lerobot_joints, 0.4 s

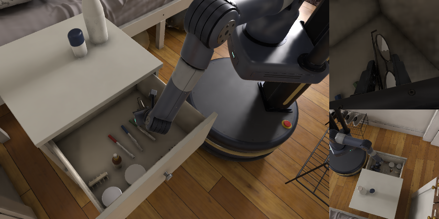R joints -42 92 59 -51 59 -32, 494 187 32, 27 -66 -71, -92 -39 1, 29. Torso joints 249. Camera 450 679 784, -5 -56 -83, -100 -1 7
{"j1.pos": -41.7, "j2.pos": 92.2, "j3.pos": 59.2, "j4.pos": -50.9, "j5.pos": 59.5, "j6.pos": -32.1, "grip.pos": 26, "t1.pos": 248.6}

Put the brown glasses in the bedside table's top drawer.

{"j1.pos": -40.9, "j2.pos": 93.9, "j3.pos": 57.3, "j4.pos": -50.4, "j5.pos": 59.9, "j6.pos": -32.5, "grip.pos": 41, "t1.pos": 248.6}
